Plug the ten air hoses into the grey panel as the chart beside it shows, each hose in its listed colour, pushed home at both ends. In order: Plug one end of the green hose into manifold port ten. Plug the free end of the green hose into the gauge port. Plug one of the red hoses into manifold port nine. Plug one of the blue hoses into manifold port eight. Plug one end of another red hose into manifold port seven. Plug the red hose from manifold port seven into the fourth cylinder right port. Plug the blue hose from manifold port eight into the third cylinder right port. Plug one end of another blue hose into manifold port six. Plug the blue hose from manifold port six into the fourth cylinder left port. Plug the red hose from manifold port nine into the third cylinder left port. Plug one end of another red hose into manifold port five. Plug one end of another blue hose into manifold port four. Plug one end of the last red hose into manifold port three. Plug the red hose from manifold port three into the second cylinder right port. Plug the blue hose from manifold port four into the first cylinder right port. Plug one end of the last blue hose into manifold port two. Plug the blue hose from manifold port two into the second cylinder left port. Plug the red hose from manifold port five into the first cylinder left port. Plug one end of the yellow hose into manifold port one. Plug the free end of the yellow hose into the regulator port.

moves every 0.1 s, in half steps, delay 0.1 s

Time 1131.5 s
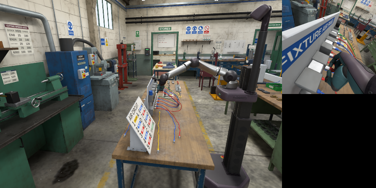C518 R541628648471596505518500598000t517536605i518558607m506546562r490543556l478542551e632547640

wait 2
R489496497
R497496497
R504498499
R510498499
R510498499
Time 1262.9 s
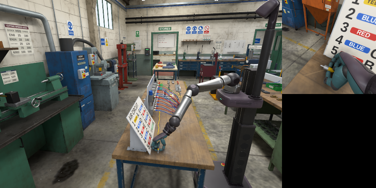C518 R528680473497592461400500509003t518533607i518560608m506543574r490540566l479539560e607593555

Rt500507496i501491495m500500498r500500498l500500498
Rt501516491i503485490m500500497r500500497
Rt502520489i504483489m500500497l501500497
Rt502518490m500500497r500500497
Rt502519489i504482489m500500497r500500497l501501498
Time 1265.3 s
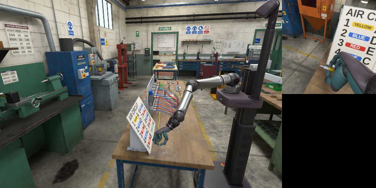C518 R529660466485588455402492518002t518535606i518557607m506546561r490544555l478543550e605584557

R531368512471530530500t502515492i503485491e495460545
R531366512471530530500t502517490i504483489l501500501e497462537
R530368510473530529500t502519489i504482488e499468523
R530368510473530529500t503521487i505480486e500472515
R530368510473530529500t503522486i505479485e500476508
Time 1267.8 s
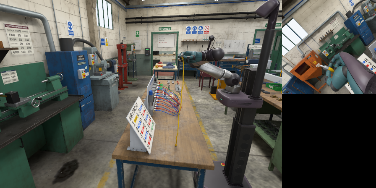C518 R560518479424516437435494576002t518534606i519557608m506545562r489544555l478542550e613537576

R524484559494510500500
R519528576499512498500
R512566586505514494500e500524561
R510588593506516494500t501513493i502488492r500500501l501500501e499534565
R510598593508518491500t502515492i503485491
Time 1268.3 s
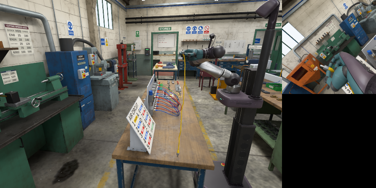C518 R564519492420516442441496580002t518534606i519557608m506545562r489544555l478542550e615535584

R512602593509522489500t502517490i502483488e512514559
R512604588512524486500t504520488i500482487e528478552
R514608586514526483500t504522487i503480486e546444540
R513610584513528481500t504523486i504480486e554426527
R514610586513530481500e556422512
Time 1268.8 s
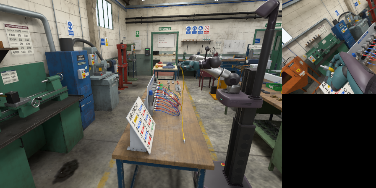C518 R565542511414527457454494588001t517535606i519557607m506545562r489544556l478542551e619536596

R512610586514532479500e553424496
R511610584514532479500e549426483
R511612584514530477500e544432472
R511612584512530478500e539438463
R509610585509530476500e522462470
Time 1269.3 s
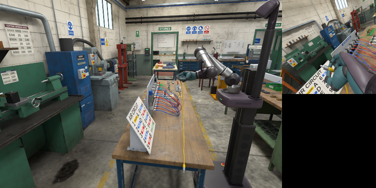C518 R567566529412542479473490596001t517535606i519557607m506545562r489544556l478542551e629520596

R507608586508528472500
R505608586505526469500
R504610587503526468500
R504610587502526466500
R504610587502524466500
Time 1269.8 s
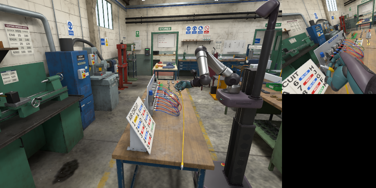C518 R568590548419559498490490599001t517535606i519557607m506545562r489544556l478542551e630519594

R503610585500524466500t504520487i504481487r500500499e473554535
R500610584500522466500t504522485i504479485e472560538
R494612581498522467500t504521487i504481487e472566540
R484614578495518470500t503517491i504484491m500501499r500500499l500500499
R476616572491516471500t502512494i502488493l500501499
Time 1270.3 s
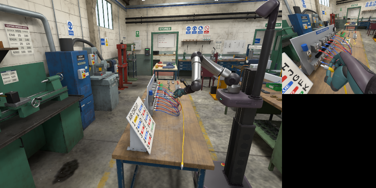C518 R568614565437577510504490599001t519535606i519557607m506545562r490544556l478542551e624530601

R472610565490512474500t502513493i503487493
R479580546492508481500t501516491i503485490
Rt502519489i502482488m500499501l500499501
R499512509t502521487i505481486r500500501
Rt501520488i504482487
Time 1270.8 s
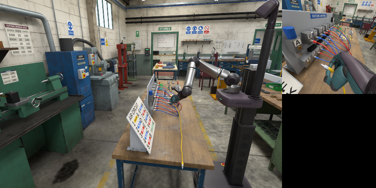C518 R563632575449585510510494599001t520535606i519557607m506546561r490544555l478543550e621541607

Rt501516491i503485490m500501499r500500499l501500500
Rt500511495i502489494l501501499
Rt500510495i502490494r500500499
R501502504m500500501
R489532520496502493500m500499501l500500501
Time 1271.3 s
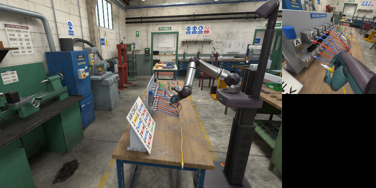C518 R563633576449585510510494599002t520534606i519557607m506546561r490544555l478543550e621541607

R477572541493506483500e489552520
R465602557489508478500t500512494i501489493r500500501e484576524
R459612563489510478500t501514492i502487491
R454606560490508482500t501517491i503485490l501499500
R449596559493506485500t501519489i504483489
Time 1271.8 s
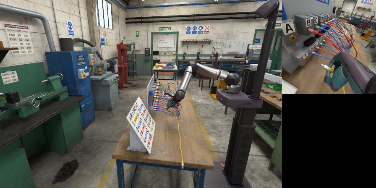C518 R558647583458591508514498599002t519534606i519557607m506545562r490544556l478542551e619551610

R442578551t501521487i504481487
R438562544t502523485i505479485
R439542533
R445526525
R457510515t501522486
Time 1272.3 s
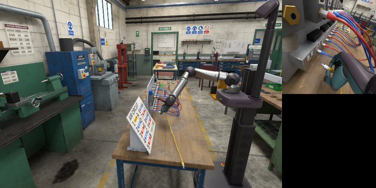C518 R545664594465594506516500599001t520535605i519557607m506545562r490544556l478542551e615564609

R471504509
R485500505
Rt501521487i505480486
Rt500517490i504483489r500500499l500501500
Rt500512494i503487493m500501499r500501498l500501499
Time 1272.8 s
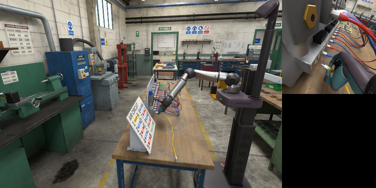C518 R540665595465593506516500599001t520535605i519557607m506545562r490544556l478542551e614567607

Rt499509496i502490495r500500499
R502498501
R501498502498498501500t499510495i502490494m500499501l501500501
R496498501498494501500
R490498501500490500500
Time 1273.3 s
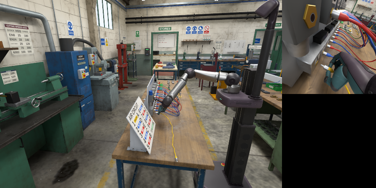C518 R540666595465593506516500599002t518534606i518557608m506545562r490543555l478542550e614567607

R486498502500488500500
R486498502500488500500
R488496502501492502500
R490494503499496504500
R490490503500500508500
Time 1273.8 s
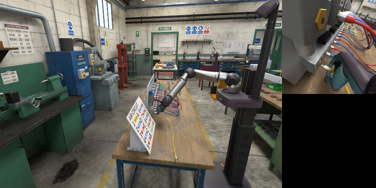C518 R537665595464593503509500600002t518534606i518557607m506545562r490543555l478542550e614567607

R492490502501500510500e501504504
R492488500501500510500t502513493i503488492r500500501l500499500
Rt502515492i503485491
Rt503517490i504483489
R493494498t503519489i504482488
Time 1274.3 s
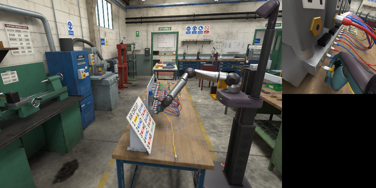C518 R536664596459591504509500600001t517535606i518557607m506545562r490543556l478542551e615567608

Rt504521487i504480486
Rt505522486i505479485
hold
hold
R498494499
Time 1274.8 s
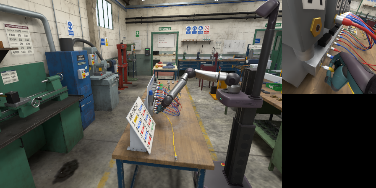C518 R536664596459591504509500600001t517535605i518557607m506545562r490543556l478542551e615567608

R503496497
R510496497
R518498497
R522498497
R521498500t503521487i505480486
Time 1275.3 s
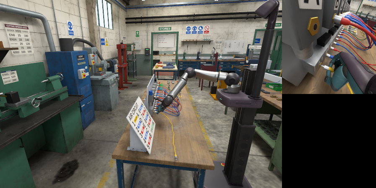C518 R537664595459591503509500600001t518535605i519557607m506545562r490543556l478542551e615566609

Rt502517490i504483489m500501499r499500499l500501500
Rt501512494i503487493m500501498r499501498l500501499
R504500501t501509496i502490495m500501499
Ri502490494r500500499l501500500
Rt501510495m500499501r500499501
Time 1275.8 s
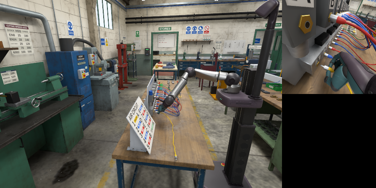C518 R539664595459591503509500600002t518534606i518557608m506546561r489544554l477543550e615565610

hold
R500498500499502498500
R498500499499508496500
R493502498500514492500
R491504497499518490500
R489502497500516492500
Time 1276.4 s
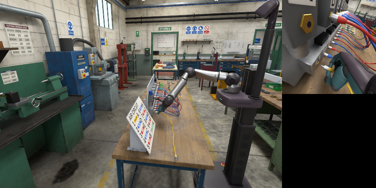C518 R539664595461592505512500599002t518534606i519557607m506545562r490543556l478542550e615567608

R489500499
R490498501
R492496500
R494496502
hold
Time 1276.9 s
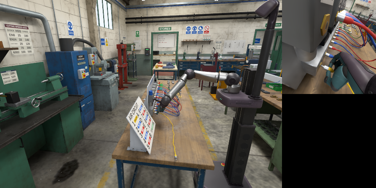C518 R536665595465593507519500598002t518534606i519557607m506545562r490543556l478542550e613569605

hold
R500498500t501512494i502489494m500500501l500500501
Rt502514492i503487492
Rt502517491i503485491
Rt502520488i504482488
R498496501501500502500t503522487i505480486
